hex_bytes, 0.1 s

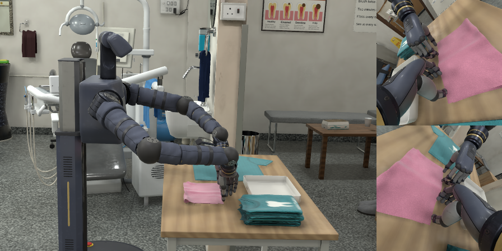R 167 686 1873, 0 100 0, 11 0 99, 42, tips 15 18 124, 21 75 125, 4 75 125, -12 76 122, -28 78 109. L 165 686 2017, 0 100 -1, -20 1 98, 42, tips 15 -18 124, 21 -75 125, 4 -75 125, -12 -76 122, -27 -78 109. Base. Camera 705, 1 21 98, 100 -3 0

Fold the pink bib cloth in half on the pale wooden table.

80D7FF8158008008008FB80080080080080080080080080080080080080080080080780480F800800800912800800800800800800800800800800800800800800800800800800
